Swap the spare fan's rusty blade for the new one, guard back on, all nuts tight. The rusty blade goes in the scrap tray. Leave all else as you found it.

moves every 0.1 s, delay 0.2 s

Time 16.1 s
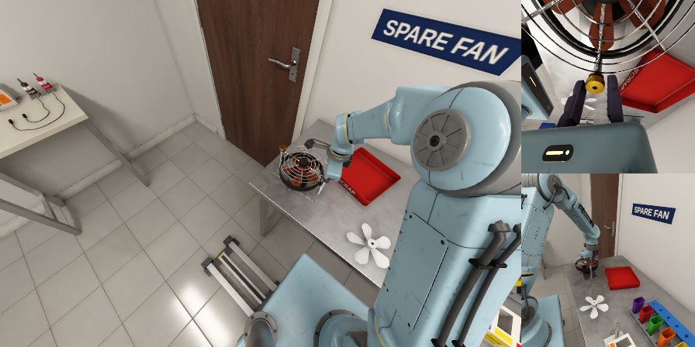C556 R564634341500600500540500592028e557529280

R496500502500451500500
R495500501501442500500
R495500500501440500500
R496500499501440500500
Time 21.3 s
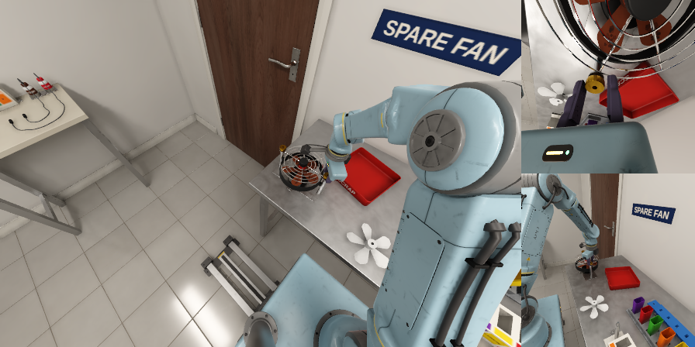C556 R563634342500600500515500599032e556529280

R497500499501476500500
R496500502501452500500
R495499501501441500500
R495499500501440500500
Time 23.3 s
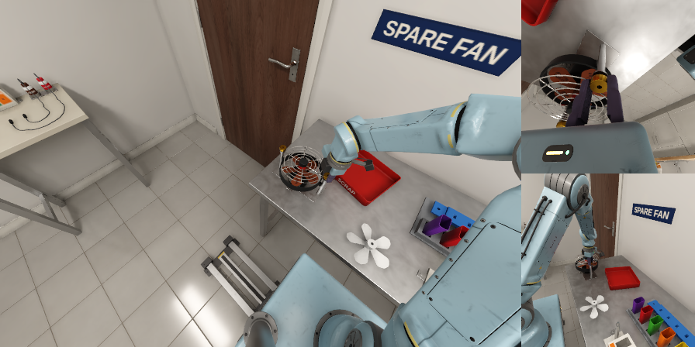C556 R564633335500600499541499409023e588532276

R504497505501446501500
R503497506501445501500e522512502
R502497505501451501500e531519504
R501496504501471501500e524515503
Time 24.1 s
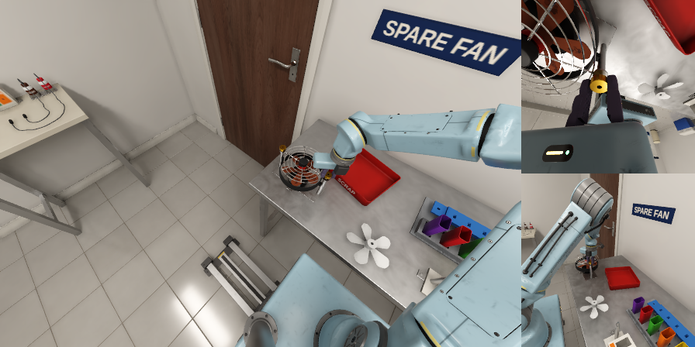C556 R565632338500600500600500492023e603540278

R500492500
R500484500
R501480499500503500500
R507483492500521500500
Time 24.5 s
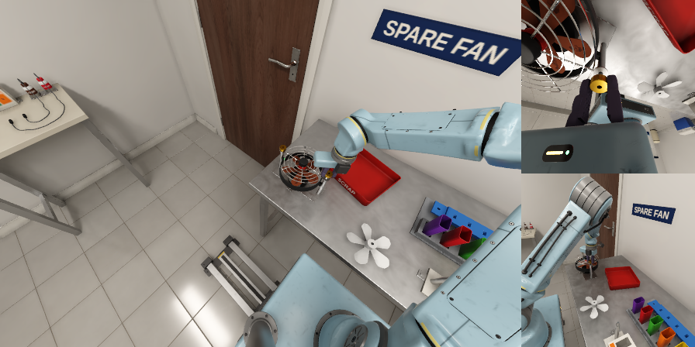C556 R565628338500600500600500492023e602539276

R514491484500541500500
R515501481500550500500
R514510482499552500500
R512516485499551500500
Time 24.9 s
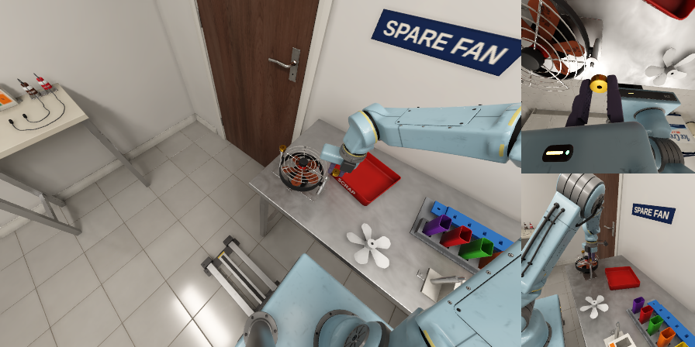C556 R570625332500600500583500444023e599532268

R510518486500552500500
R508520488500551499500
R507522490500550499500e492499505
R505522493500548500500
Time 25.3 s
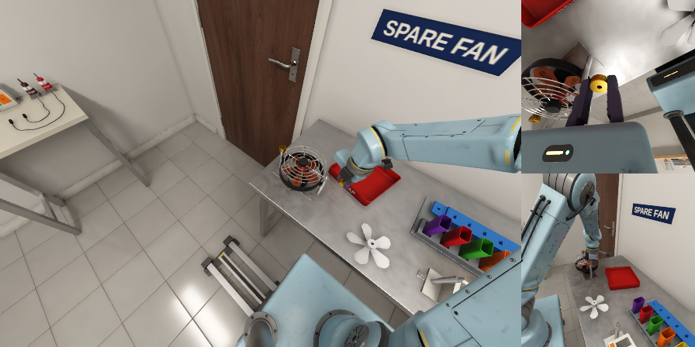C556 R575633326500600500520500402023e594529267

R503523495500549500500
R501523497500548500500
R501525498500549500500
R502525500500549499500
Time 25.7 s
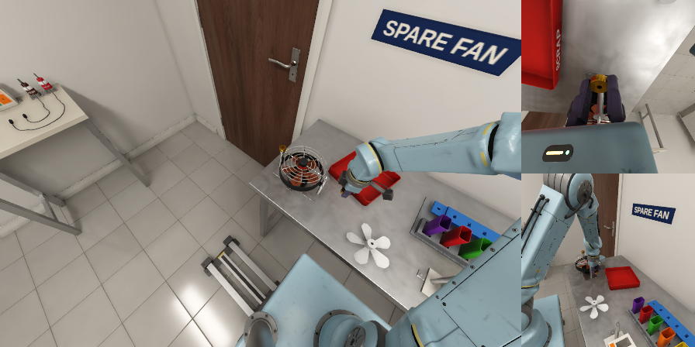C556 R576643323500600500449500414023e590530272

R501526501499550499500
R500525502500546500500
R500524503500542500500
R500521503500531500500
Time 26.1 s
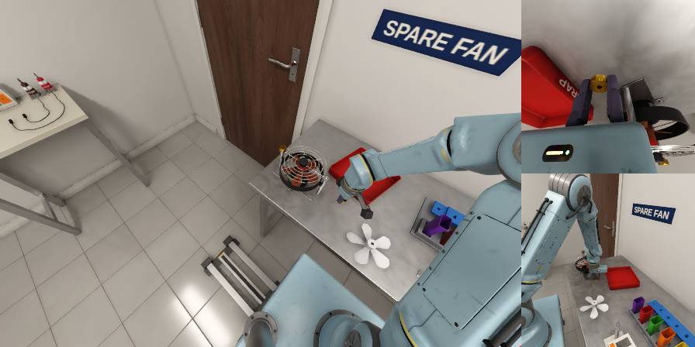C556 R577656324500600500403500477023e584534281

R501518502500519500500
R501513500500510500500
R500507500
hold
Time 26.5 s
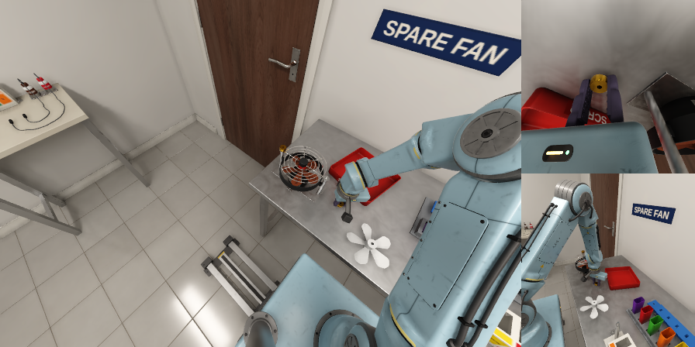C556 R577662324500600500400500503023e581538288

hold
R499503500500500500512
hold
R500502500
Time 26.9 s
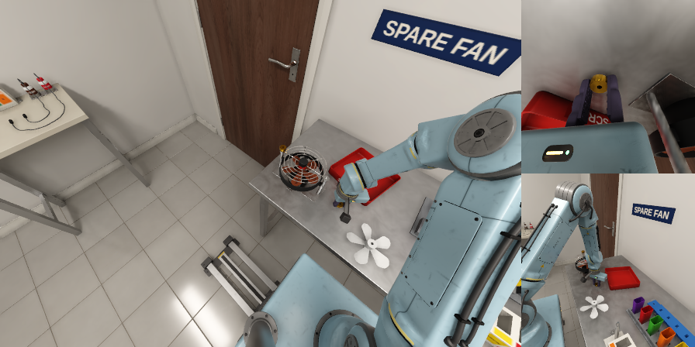C556 R577663325500600500400500503024e580538288

hold
hold
hold
R498496500
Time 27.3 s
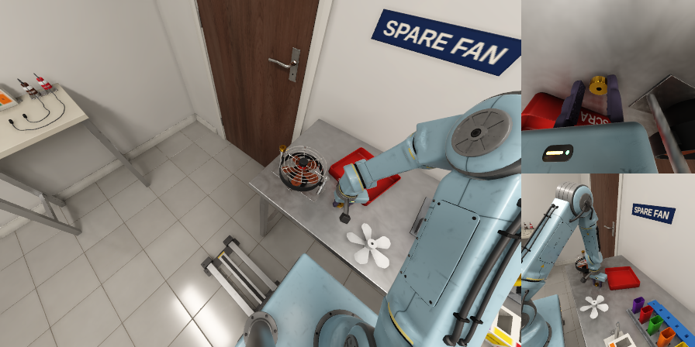C556 R577663324500600500400500503035e580539289

R497491500
R497479500
R498466501500503500500
R496453506500516500500
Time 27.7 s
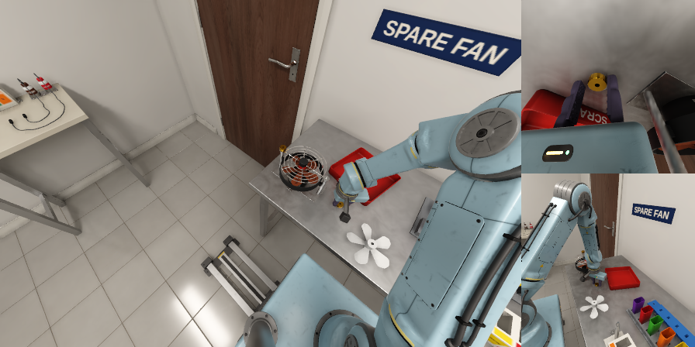C556 R576659324500600500400500503035e580536285

R493446511500531500500
R487443517500536501500
R482447521499535501500
R476453528499535501500
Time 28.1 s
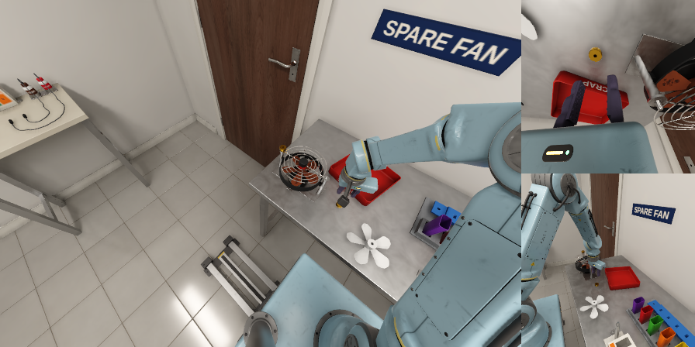C556 R572633330500600500411500546035e573526273

R470460532500534500500
R465470537500535500500
R461479541499535501500
R459491542499534501500
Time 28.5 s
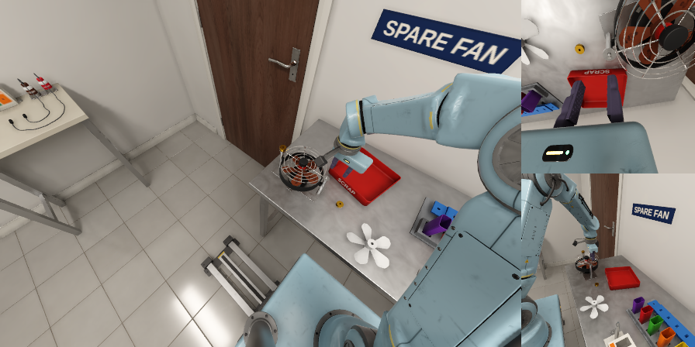C556 R560618343500600500441500581035e564525273

R458498543500534500500
R459507541500534500500
R459513540500534500500
R464519536500532500500
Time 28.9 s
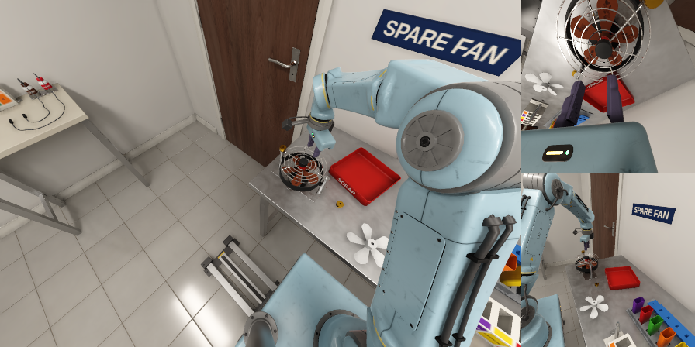C556 R543616361500600500489500599035e553534286

R470522530500528500500
R480520521500520500500
R488515512501513500500
R496507505501506500500
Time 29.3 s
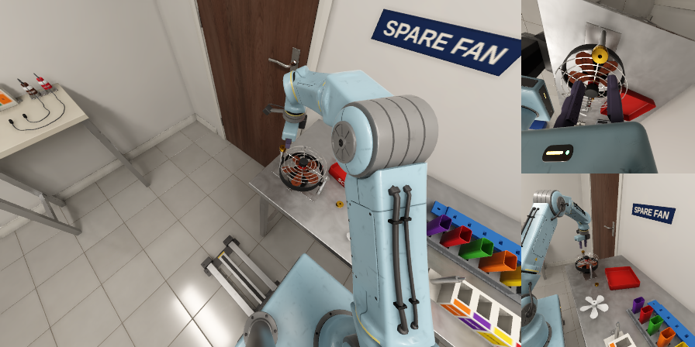C556 R529625374500600499532501595035e542546298

hold
hold
hold
hold
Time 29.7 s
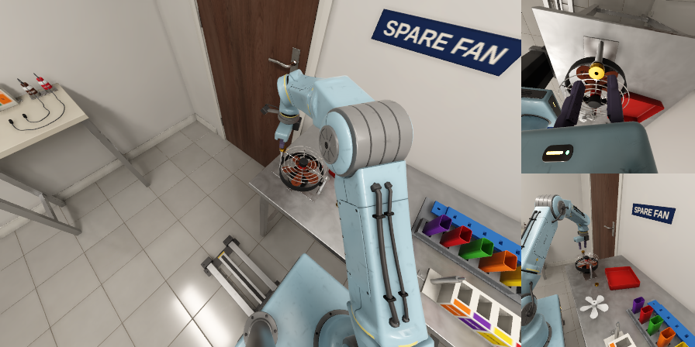C556 R528626375500600500535500594035e541548299

R500505499
R500510498
R500516498
R500518498e503504504
R499514498
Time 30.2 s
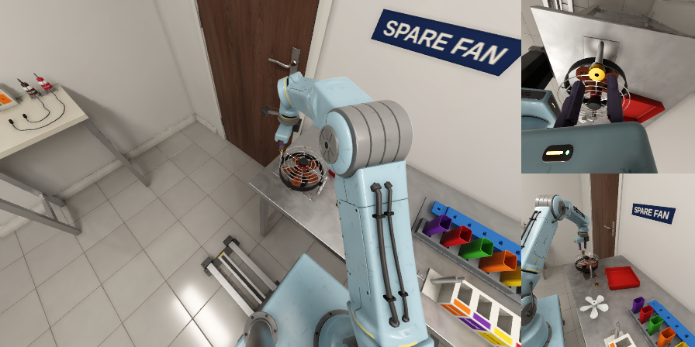C556 R528629374500600500535500594035e541549300

R499508497
hold
hold
hold
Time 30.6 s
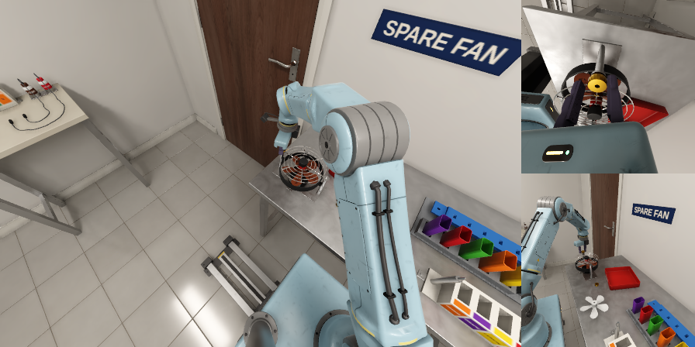C556 R528635373500600500535500594035e542549300

R500500500500500500465
hold
hold
hold
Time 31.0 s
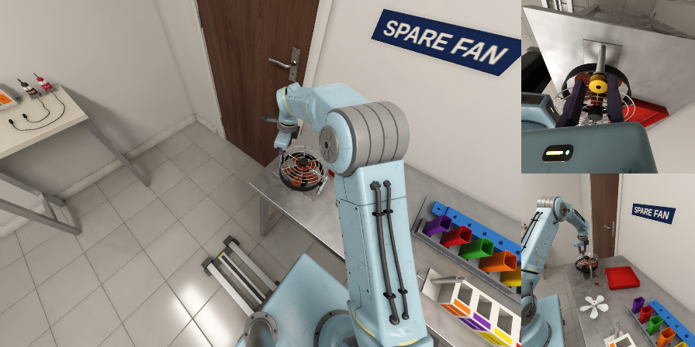C556 R528635373500600500535500594024e541549300

hold
hold
hold
hold
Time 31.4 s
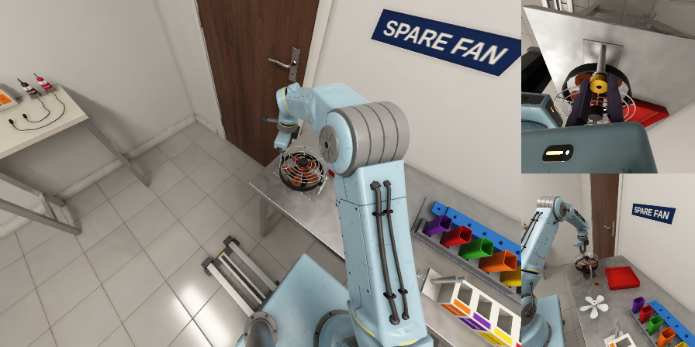C556 R528635373500600500535500594023e541549300

R498500501500476500500
R495500500501451500500
R495500499501442500500
R495500498500444500500
R495500497500443500500
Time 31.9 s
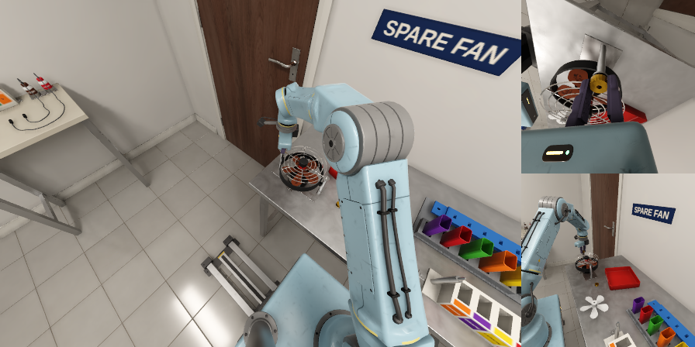C556 R526634373500600500478500598023e545550301

R496500495501443500500
R497500494501443500500
R498500494500444500500
R500500493500445500500
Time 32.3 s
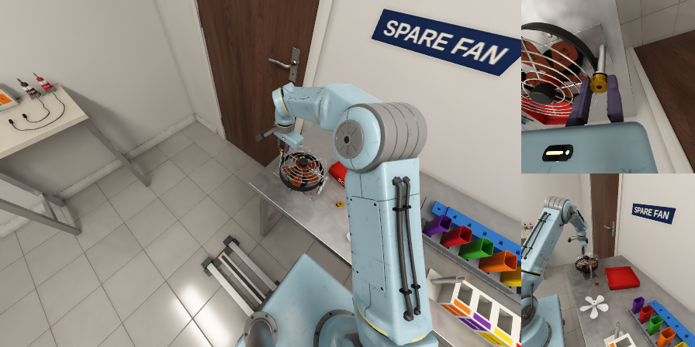C556 R525634372500600500417500556023e550550302

R501500493500444501500
R502500493500445501500
R504500493500446500500
R505500494500446500500e520502501
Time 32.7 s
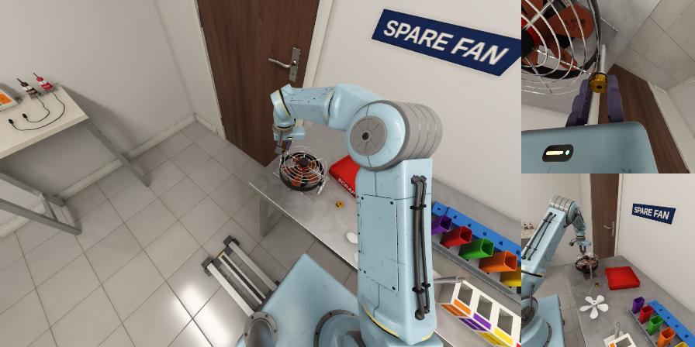C556 R524634370500600500403500476023e556550302

R506500495500447500500
R506500496500447501500
R507500497500448501500
R507500498500449500500
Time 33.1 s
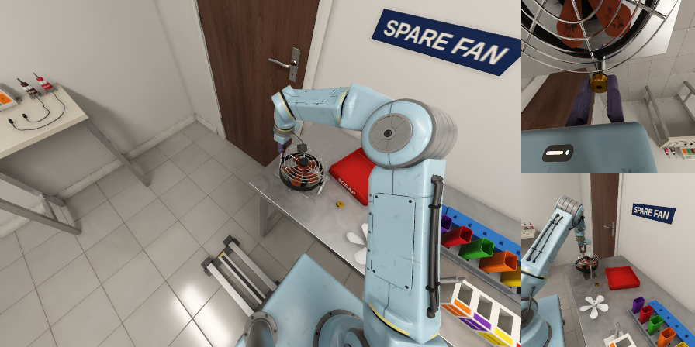C556 R525634368501600500452500412023e564551303

R507500499500450500500
R507500500500450500500e517507504
R507500501500450501500e518509504
R506500502500450501500e514509504
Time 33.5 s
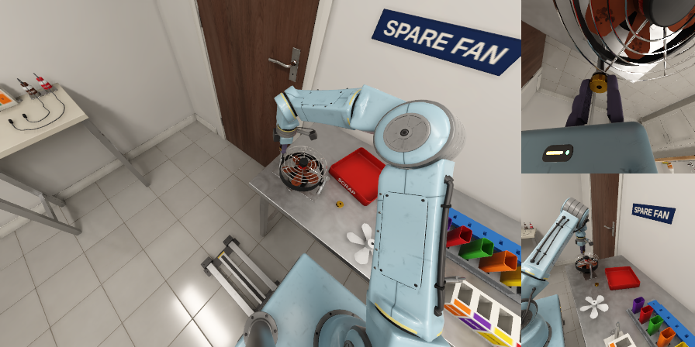C556 R527634368500600500527500404023e570553305

R505500502501457500500e510507503
R504500501501475500500
hold
hold
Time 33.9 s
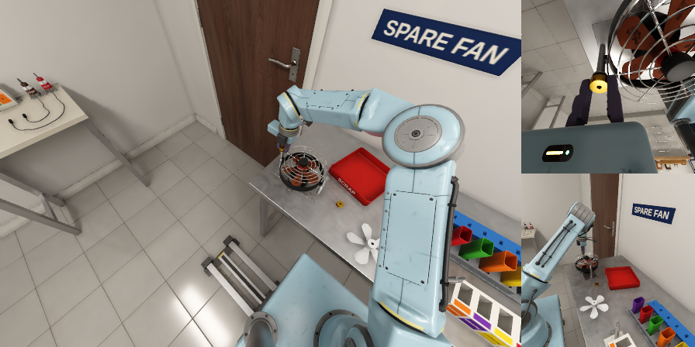C556 R529634369500600500582500443023e574556306

R503500499500501500510
R504500498500504500509
R502500496500521500500e487486493
R496500496500540500500e476481490
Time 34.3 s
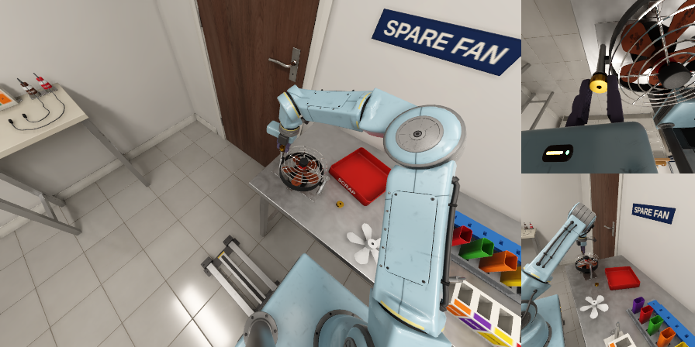C556 R530634369501600500582500443026e574556306

R493499496500549500500e478486492
R495501497500551500500
R494500498500552500500
R492499500500552500500
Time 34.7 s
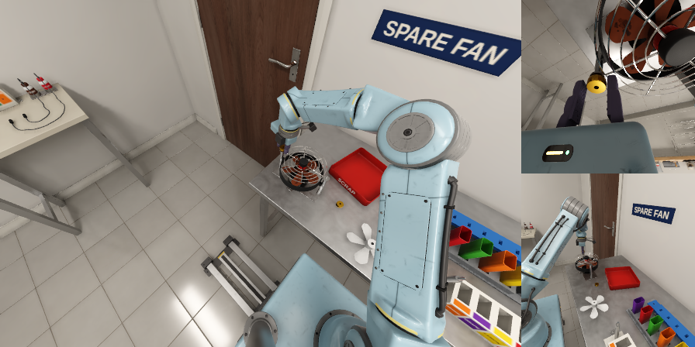C556 R528634367500600500537500407032e565550302

R493500501499554500500
R493501503499553500500
R493500504500554500500
R494499505500555500500
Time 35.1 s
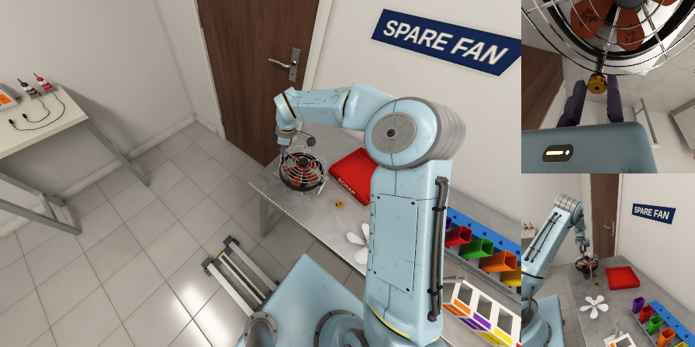C556 R525634367500600500450500413032e558548301

R496499506499556500500
R498500507499556500500
R499501508499556499500
R500500508500557499500
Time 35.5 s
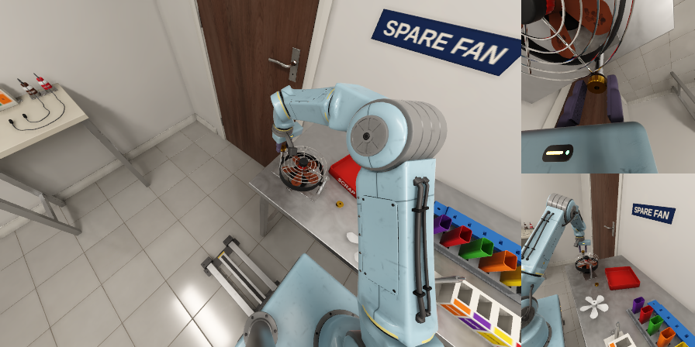C556 R523634369500600500405500469032e551548301

R501500508500559500500
R504500507500560500500
R505500506499560500500
R506500505499560500500
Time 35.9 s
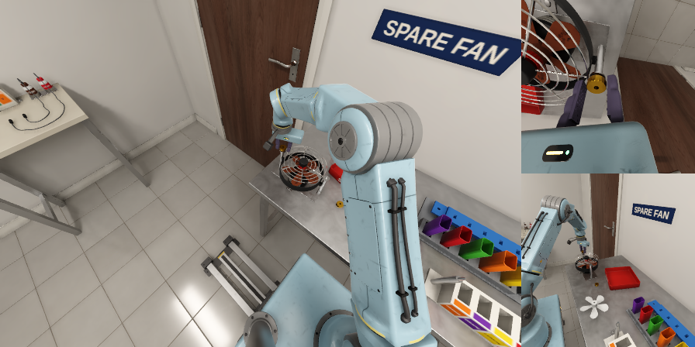C556 R524634373500600500421500562032e543550301

R507500503500559500500e491501499
R507501501500558500500
R508500500500558501500
R507500499499551501500
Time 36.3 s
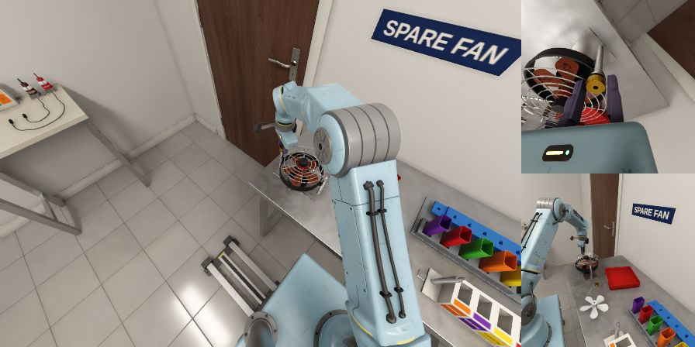C556 R527634374500600500499500600032e538550300

R505500498499539500468
R502500497500523500500
R499500497
R499500500501484500500
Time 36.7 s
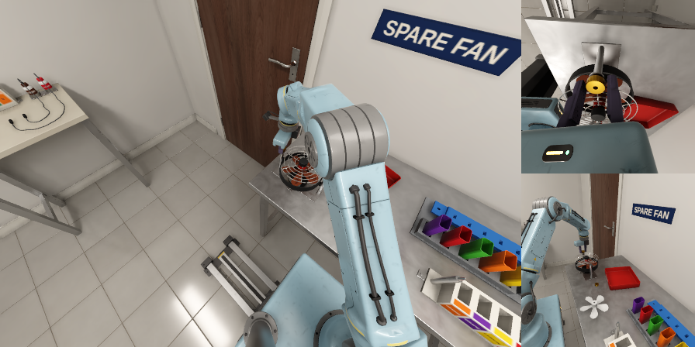C556 R529634374500600500554500584028e534550299

R497500501500458499500
R496500501501444499500
R495500500501441500500
R495500499501440500500
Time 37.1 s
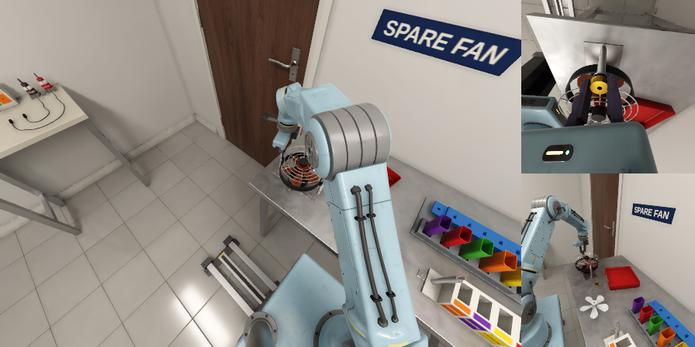C556 R527634373500600500520500598023e538550299

R496500498501441500500
R497500498501442500500
R497500497501441500500
R499500496501442500500
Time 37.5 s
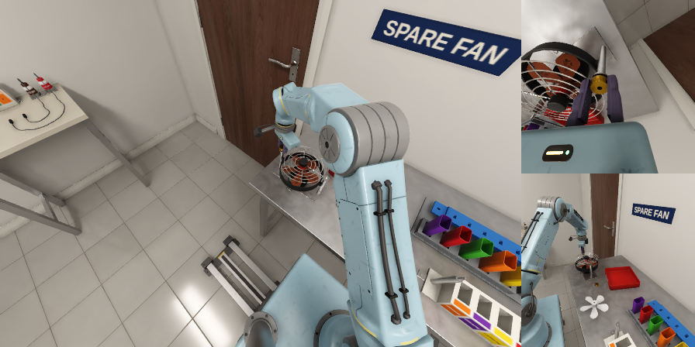C556 R525634372500600499428501569023e544549301

R500500496501443501500
R501500496501443501500
R501500496501444501500
R502500497501445501500
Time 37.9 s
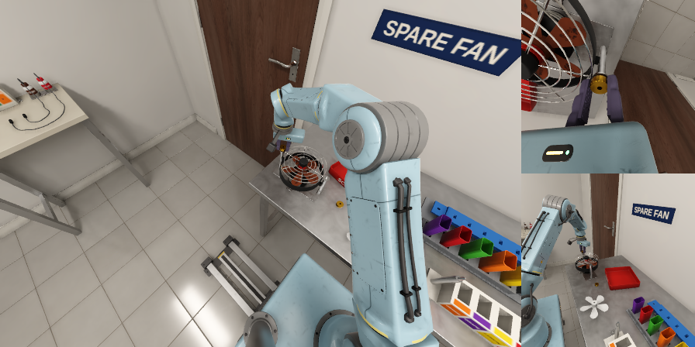C556 R524634370501600499400501500023e550549301

R503500497501444501500
R504500498501444501500
R504500498501446501500
R505500499501447501500
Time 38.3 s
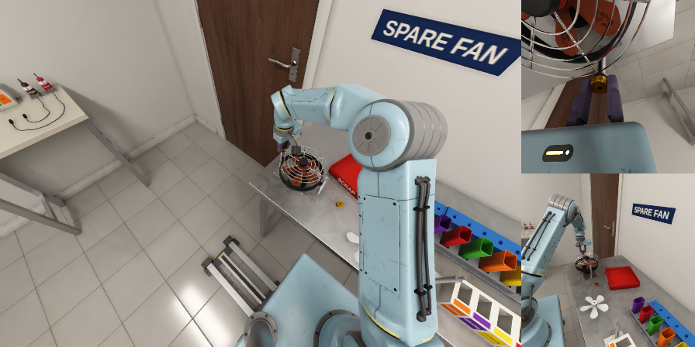C556 R525634368501600499442500419023e557549302

R505500500501446501500
R505500501500446501500
R504500501500447501500
R504500502500449501500
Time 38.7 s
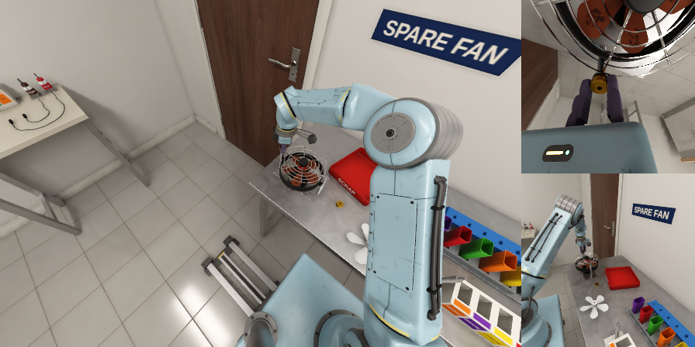C556 R527634368501600500508500400023e564550303

R503500503500450501500
R503500503500450501500e518511506
R502500502500459501500
R501500501500477501500
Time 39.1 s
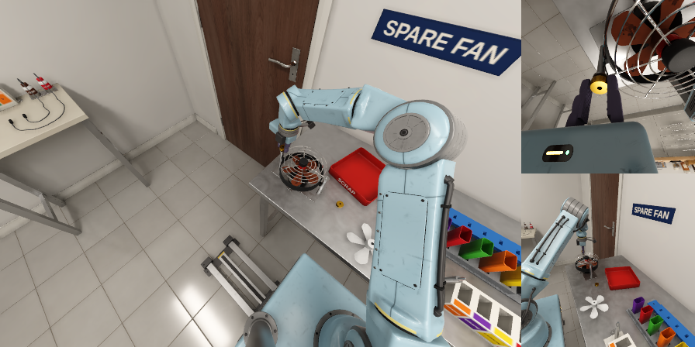C556 R529634369501600500581499441023e570554305

hold
hold
R502500498500501501510
R503500497500504501509
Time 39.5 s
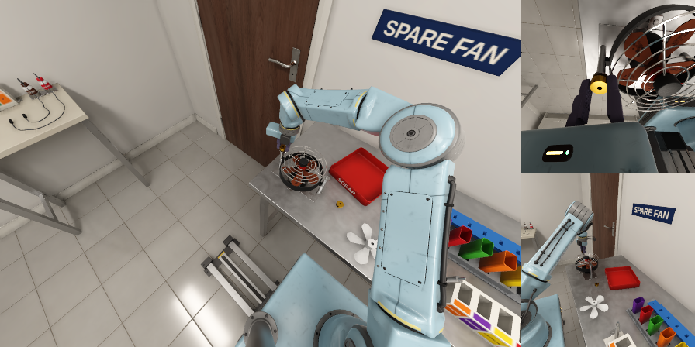C556 R529634370501600500591499459023e571555306

R501500496500522501500e487488493
R497500496500541500500e476483490
R494499495500549500500e479487492
R496500496500552500500
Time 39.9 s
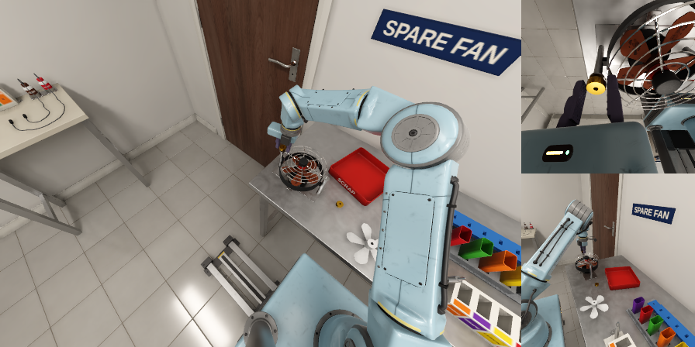C556 R530634368500600500574500433032e567551303

R494500498500552500500
R492500499499552500500
R493500500499554500500
R493500501500554500500
